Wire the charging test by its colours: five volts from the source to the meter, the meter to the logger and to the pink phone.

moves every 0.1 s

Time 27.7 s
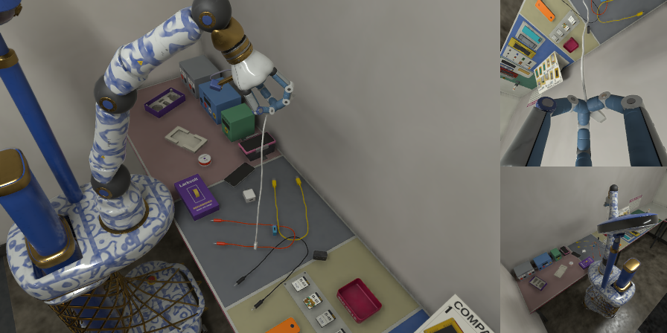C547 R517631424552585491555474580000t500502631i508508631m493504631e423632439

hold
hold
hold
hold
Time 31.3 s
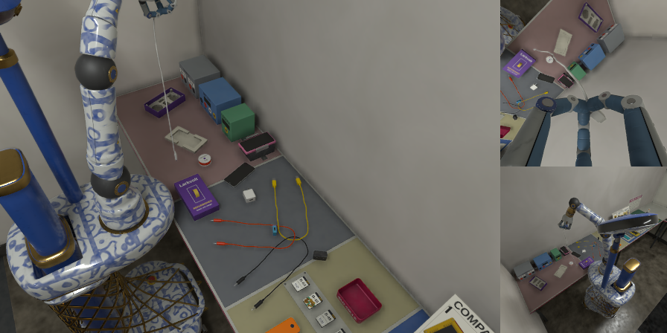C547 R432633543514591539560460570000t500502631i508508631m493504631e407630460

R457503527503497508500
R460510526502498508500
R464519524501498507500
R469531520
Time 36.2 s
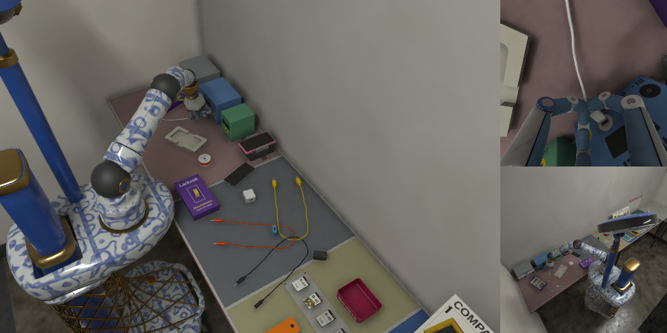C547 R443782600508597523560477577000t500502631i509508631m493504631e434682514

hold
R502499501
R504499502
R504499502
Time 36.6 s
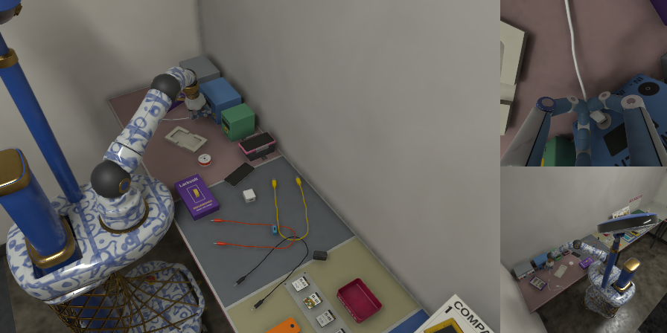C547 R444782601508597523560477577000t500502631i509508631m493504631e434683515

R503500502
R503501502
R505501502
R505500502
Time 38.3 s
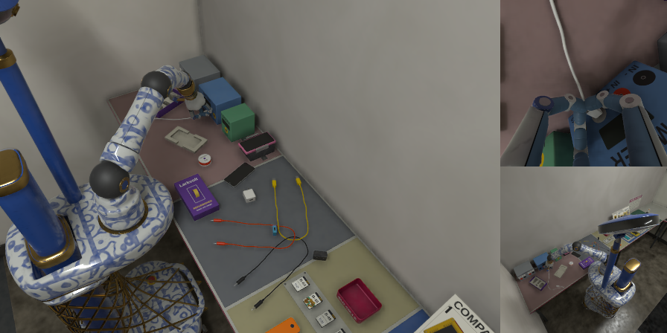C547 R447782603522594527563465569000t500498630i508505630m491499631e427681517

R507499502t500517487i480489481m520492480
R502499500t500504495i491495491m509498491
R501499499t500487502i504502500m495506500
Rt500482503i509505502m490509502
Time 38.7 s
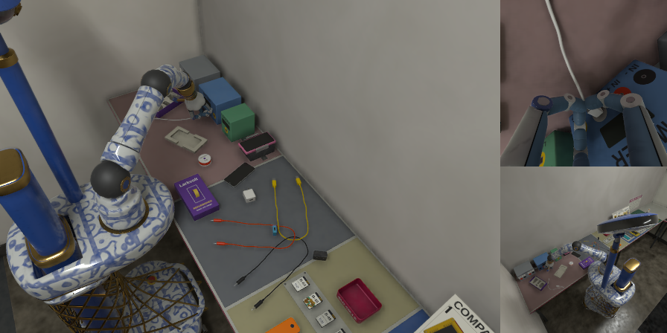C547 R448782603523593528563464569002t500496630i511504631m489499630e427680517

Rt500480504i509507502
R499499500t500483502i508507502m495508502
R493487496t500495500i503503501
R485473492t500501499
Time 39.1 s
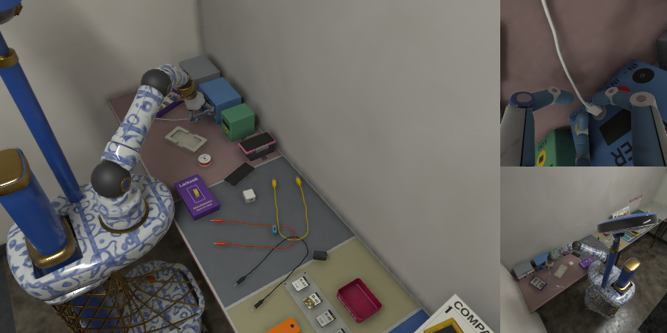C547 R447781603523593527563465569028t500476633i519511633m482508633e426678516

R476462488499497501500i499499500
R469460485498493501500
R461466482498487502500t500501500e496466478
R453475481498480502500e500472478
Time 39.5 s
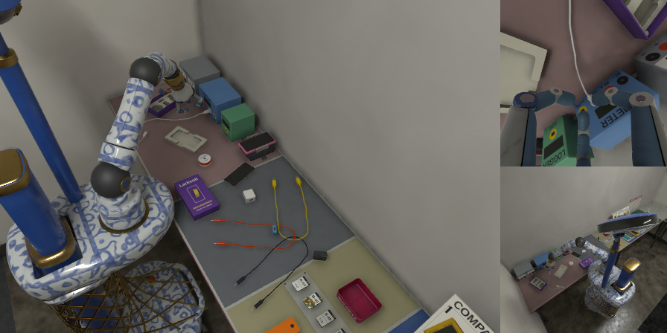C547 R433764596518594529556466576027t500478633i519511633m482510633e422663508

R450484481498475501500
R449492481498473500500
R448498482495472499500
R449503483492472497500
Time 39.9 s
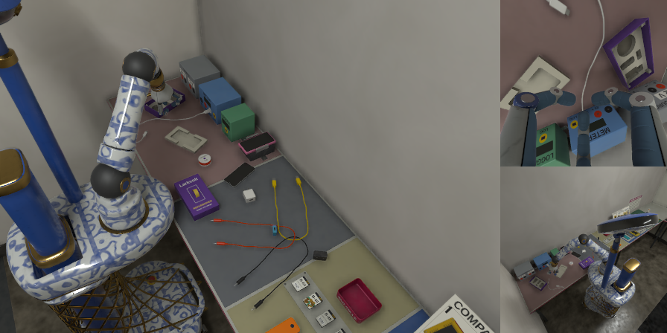C547 R411759587507595530522469592026t500479633i519510633m482510633e420655502

R452510484488474498500
R455516485485477499500
R463521488486482499500
R470524490488486500500
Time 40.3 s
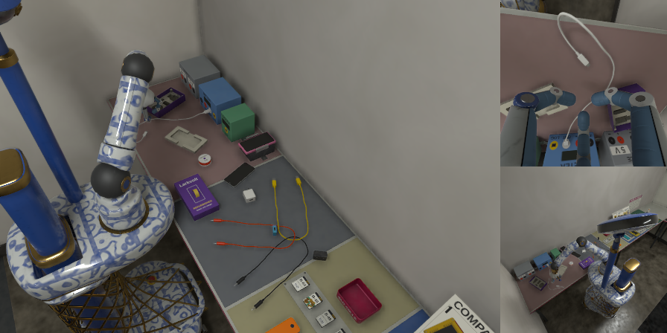C547 R392766580503599514488487598026t500479633i519510633m482510633e417661508

R479522493492491501500
R488518495496496501500
R494511497
R497505499500500500500
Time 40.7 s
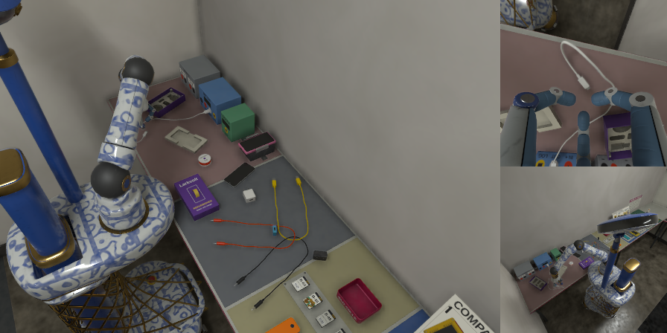C547 R385774577501600506479494598026t500479633i519510633m482510633e415667513

hold
hold
hold
hold
R499509494
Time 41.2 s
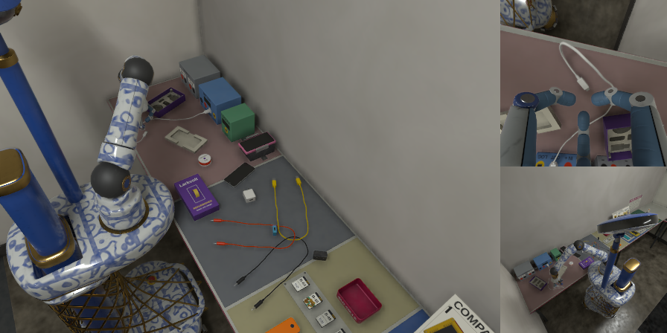C547 R385774577501600506479494598026t500479633i519510633m482510633e415667513

R498518488
R498522488500501500500
R498521491
R499518495
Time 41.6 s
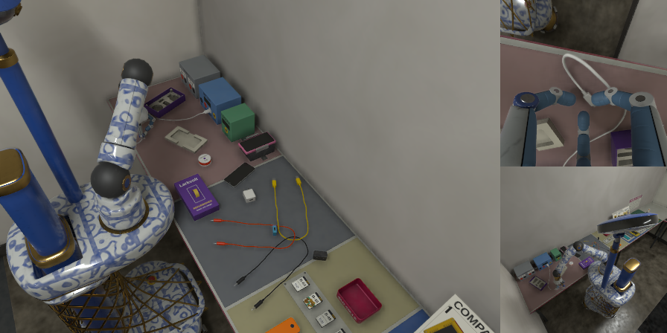C547 R384783573501600506480494598026t500479633i519510633m482510633e414668514

R499513498
R500507499
hold
R500501500
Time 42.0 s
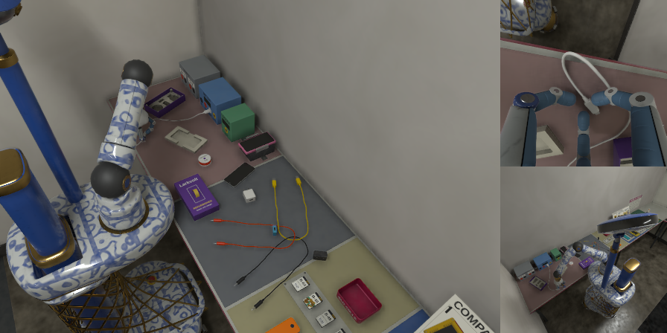C547 R384787572501600506480494598026t500479633i519510633m482510633e413670515

hold
hold
hold
R501502500
R501505500
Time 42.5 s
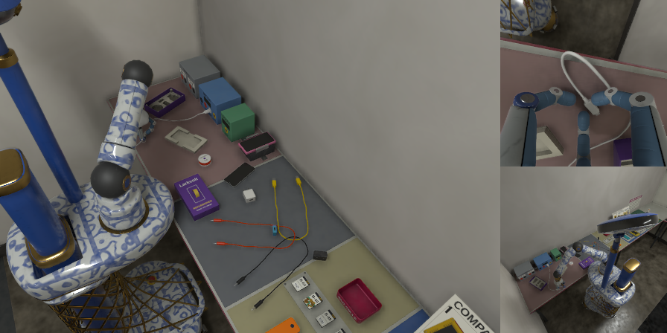C547 R384787573501600506480494598026t500479633i519510633m482510633e413671516

R500505500
R500504500
hold
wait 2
R500500500
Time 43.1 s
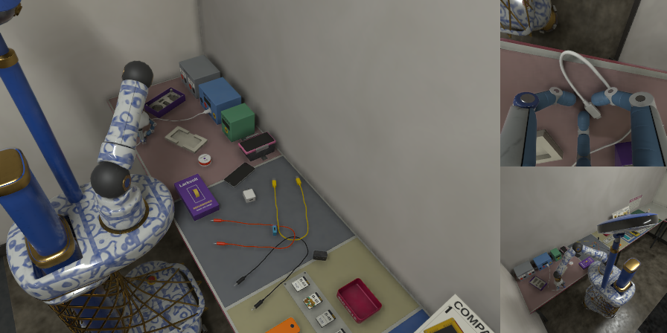C547 R384789573501600506480494598026t500479633i519510633m482510633e413672516

R500501500
Re502503501
hold
hold
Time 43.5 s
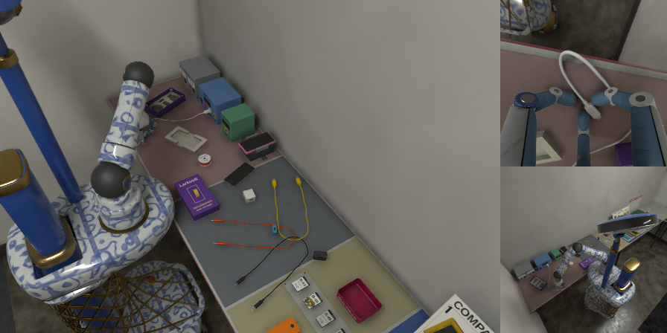C547 R384789573501600506480494598026t500479633i519510633m482510633e414672516

hold
R500501500
R500502500
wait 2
Rt500502501i497499500m502499500
Rt500504501i495498500m504498500
hold
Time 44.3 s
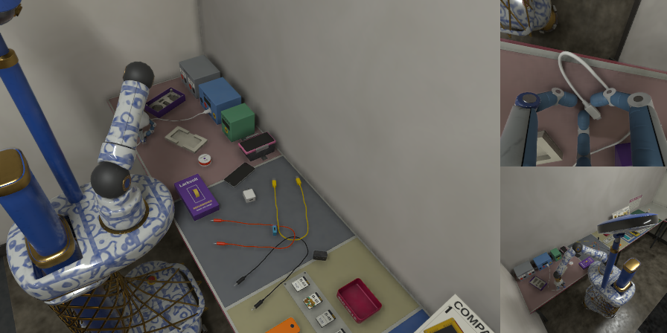C547 R384789573501600506480494598021t500482632i516509633m484509633e414672516

Rt500504501i496497500m504497500
Rt500503501i496497500m504497500
Rt500503501i500499500m500500499
Rt500504500m500501499
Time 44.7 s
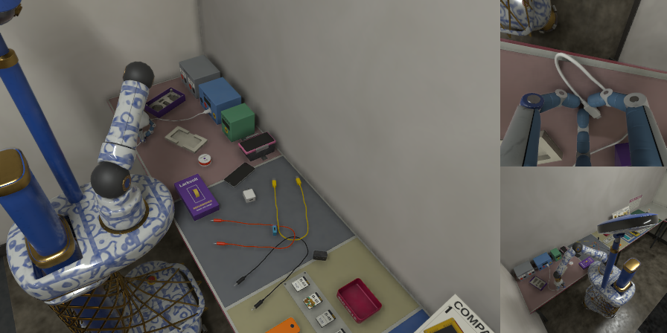C547 R384789573501600506480494598015t500486633i514507633m485508633e414672516

Rt500504500i501501499
Rt500504500
Rt500504500
Rt500504500
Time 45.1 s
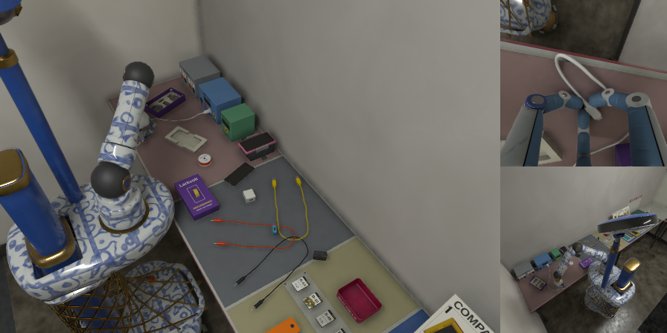C547 R384790573501600506480494598013t500491632i515508632m485509632e414673516

Rt500504500
Rt500504500
Rt500504500
Rt500504501
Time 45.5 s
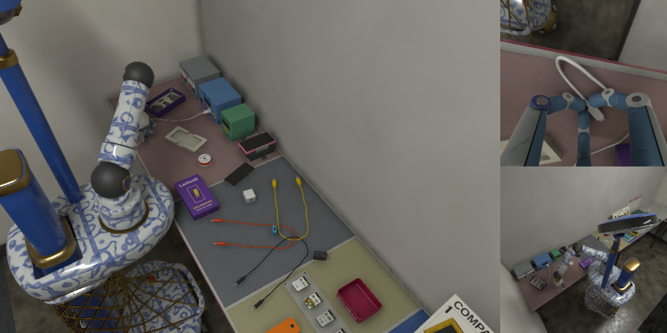C547 R384790573501600506480494598010t500496632i515508632m485509632e414673517

Rt500504501
Rt500499500
Rt500506495i489494493m511493493
Rt500513488i480488484m520488484
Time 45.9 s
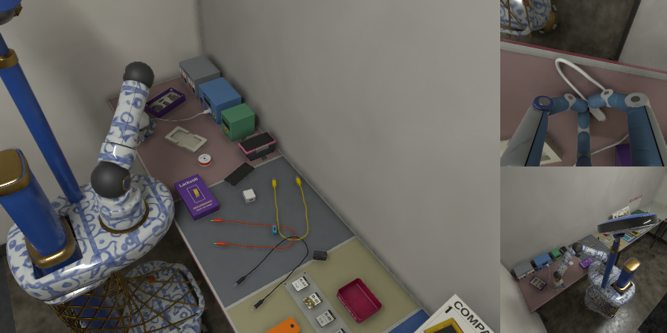C547 R384790573501600506480494598003t500499631i512507631m489506630e414673517

Rt500518484i476486477m524486477
Ri477486479m520488481
Rt500513489i481488484m517490485
R500500500t500511491i484489487m514491488
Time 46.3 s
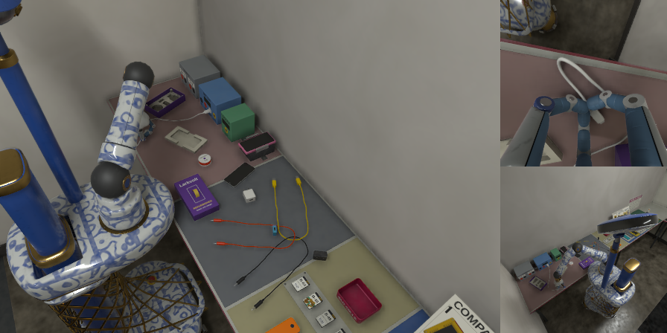C547 R384790573501600506480494598000t500500630i511508630m491505630e414673517

R500501500
Rt500512491
R500501500m515491488
hold
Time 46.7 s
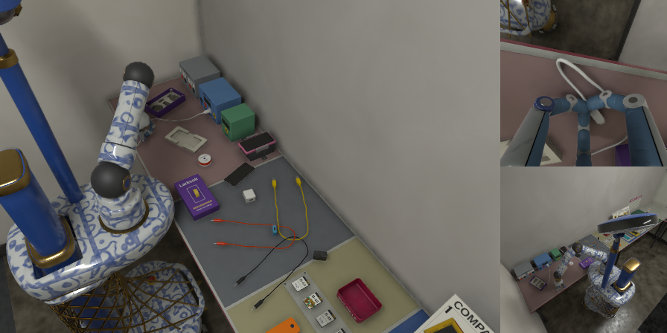C547 R384790573501600506480494598000t500500630i511508631m491505630e414673517

Rt500513490i482489486m516491487
Rt500511492i485490489m513492490
Rt500508494i488492491m510494492
Rt500506496i491493494m507495495
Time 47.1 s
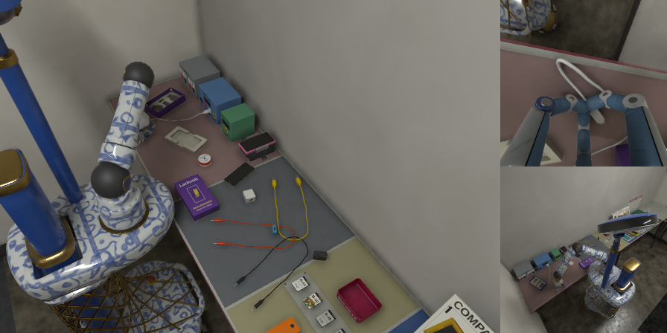C547 R384790573501600506480494598000t500500631i511508631m491505631e414673517

Rt500504498i494495497m504497498
Rt500502499i496497498m502499499
hold
Rt500503498m503498498
Ri495496497
Rt500504497i494496496m505497497
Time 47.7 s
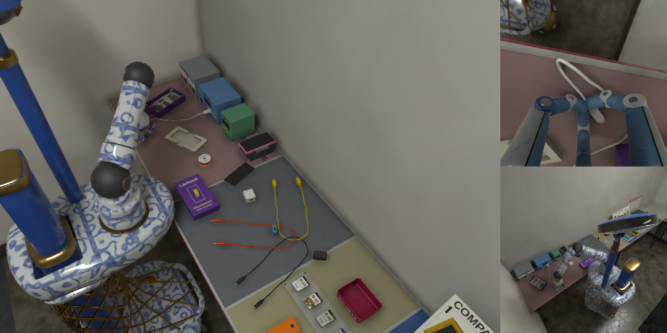C547 R384790573501600506480494598001t500499632i512507632m490506631e414673517

Rt500505497i493495496
Rm506497496
R500501499t500506496i492495495m507496495
R500494499i491494494
R499486500t500506495m508495494
R500481500t500507495i490493493
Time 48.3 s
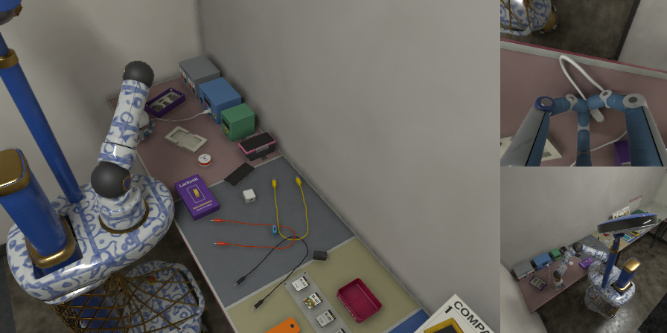C547 R384787573501600506480494598001t500500632i511508632m491506631e414671516

R501482500t500508494i489493492m509495493
R500488500m510494493
R499494500t500509493i488492491m510494492
Ri487492490m511493492
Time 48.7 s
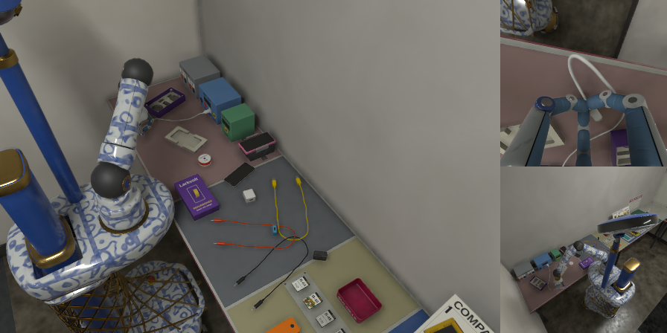C547 R384782573501600506480494598000t500500632i511508632m491506631e414668514

Rt500510492i487491489m512493491
Ri486491489
Rt500511491i485490488m513492490
R501497500m513492489
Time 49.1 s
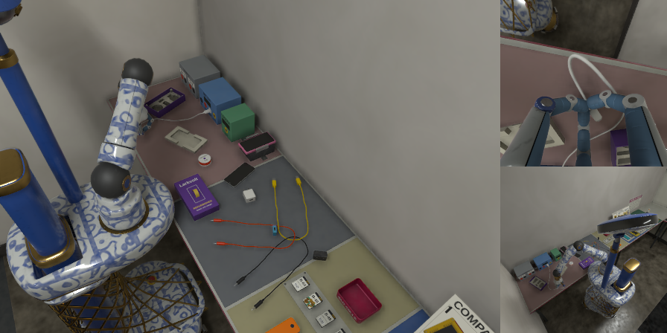C547 R384782573501600506480494598000t500500632i511508632m491505631e414668514

R503483499i484490487m514492489
R505467497500501500500t500512490i484489486m515491488
R507455496501503500500i483489485m515491487
R508449496503504500500t500513489i482489485m516491486
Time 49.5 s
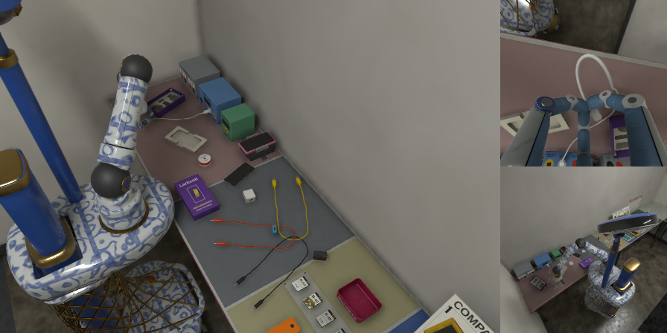C547 R386772572501600507481494598000t500500632i511508632m491505631e416660508

R509443495504506501500i482488484e507468469
R510441494504507502500t500514488i481488483m517490485
R515442492505507501500
R521446487505508501500t500515487i480487482m518489484
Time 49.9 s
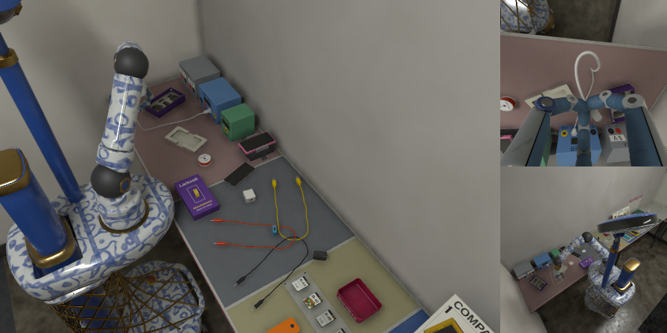C547 R391744569501599514491486599000t500500632i511508632m491506631e418646493

R529453481504508501500m518489483
R538463475504509501500t500515486i479486480m519488482
R544478470504509501500t500516486
R548490467503509501500t500516485i478486479m520488481
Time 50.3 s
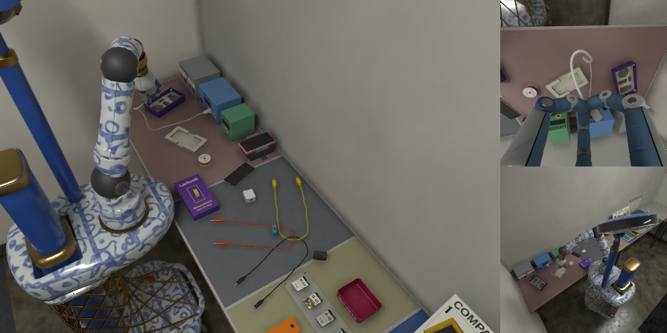C547 R407728559502598522505478598000t500501632i511508632m491506631e417635472

R550499466502510500500t500517485m520488480
R551505466501510500500t500517484i477485477m521487479
R550511467501509500500i477485478
R550516469500509501500t500516485i478485479m520487480
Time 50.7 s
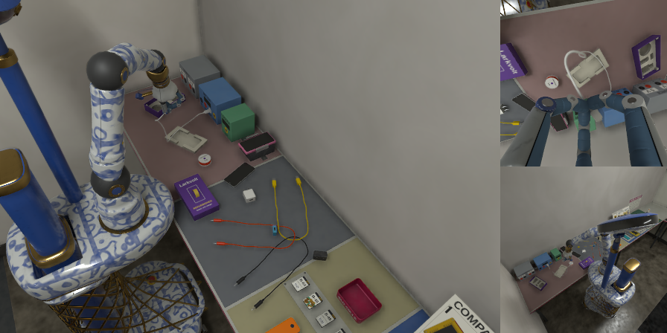C547 R429730545504597524519475595000t500501632i510508632m492506631e414631460

R549523472500510501500t500514488i481487483m518489484
R547529476500510501500t500516486i478486480m520488481
R544535481500509502500t500518483i476485476m522487478
R541541485499508502500t500518482i475484474m523486476
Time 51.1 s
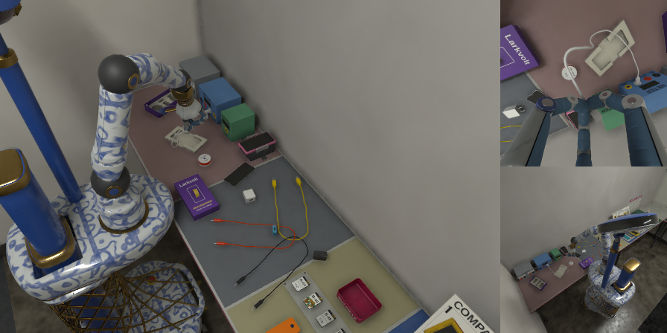C547 R450742535505597524533476591000t500501632i510508632m492506631e423633459

R538546488500507503500
R535548491500507503500t500517483i476484476m522486477e545523512
R531549492500507503500t500516484i477485478m521487479
R526549494501506502500t500514487i480486482m518488483
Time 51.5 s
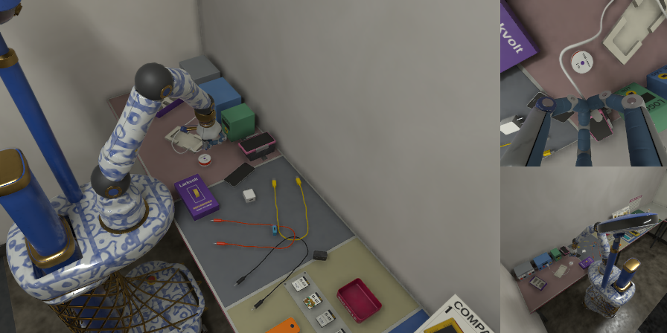C547 R465763531502597523544478587000t500501632i510508632m492506631e442643465

R523544499501504502500t500512489i483488485m516490486
R522536504500503501500t500510491i486490488m513492489
R521525508500502500500t500508494i489492492m510494493
R518514509t500505496i492494494m506496495
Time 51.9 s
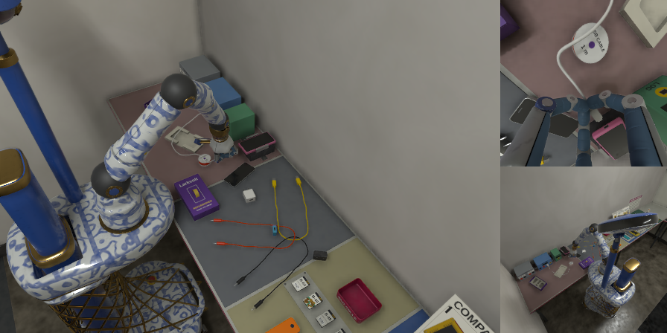C547 R475779532500597524549479585000t500500632i511507633m491505632e454654471

R515506508t500503498i495496497m503498498
R513503508
R508502505t500505497i494495496m505497497
Rt500505496i493495495m506497496
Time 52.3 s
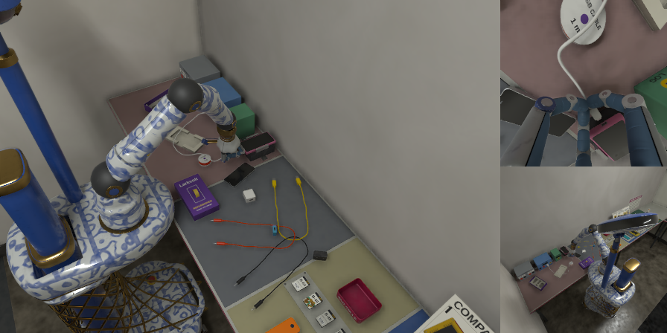C547 R480781535500597524549479585001t500500633i511507633m490506632e457658472

Rt500506495i492495494m507496495
R500499501i491494494
Rt500507494i490494493m508495494
Ri490493492m509495494
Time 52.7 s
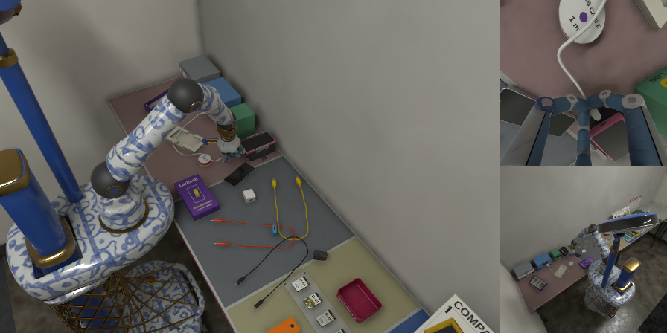C547 R480781535501597524549479585000t500500633i511507633m490505632e457658473

R500499500501500500500t500508494i489493492
R503498502503500501500t500508493i489493491m510494493
R505498504504499501500i488492490m511494492
R506499503t500509493i487492490
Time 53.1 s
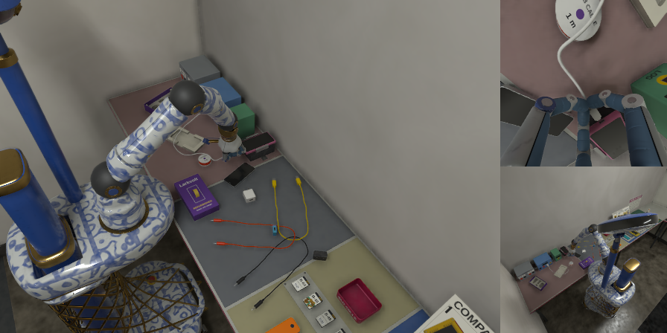C547 R482781536500596527548476584000t500500633i511507633m491505632e459659470

R504499503t500510492i487492489m512493491
R503500502i486491489
R503501501t500511491i485491488m513493490
R503501501i485490487m513492489
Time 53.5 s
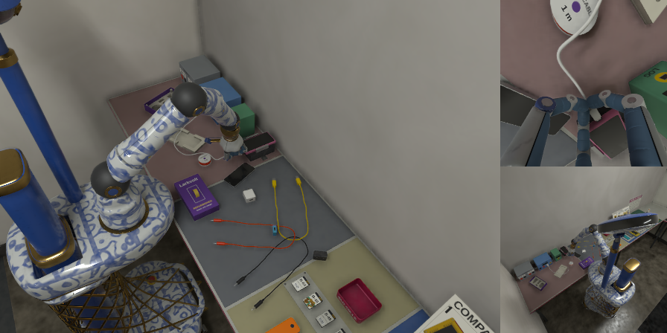C547 R483781537499596528548476584000t500500633i511507633m491505632e460660470

R503500502t500512490i484490487m514492489
Ri484490486m515492488
Rt500513489i483489485m515491487
Rm516491487
